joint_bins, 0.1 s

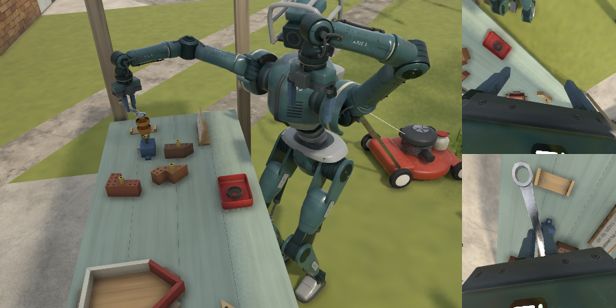R joints 119 59 -118 63 -76 93 92, 506 -506 178, 0 0 -100, -100 3 0, 17. L joints -8 140 37 86 141 -109 26, 356 310 434, 0 0 -100, 0 100 0, 110. Torso joints 373. Base. Camera 1053 874 919, -50 -65 -57, -77 63 -4

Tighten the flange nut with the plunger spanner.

128 128 128 128 128 128 128 1 128 128 128 128 128 128 128 255 128 128 128 128
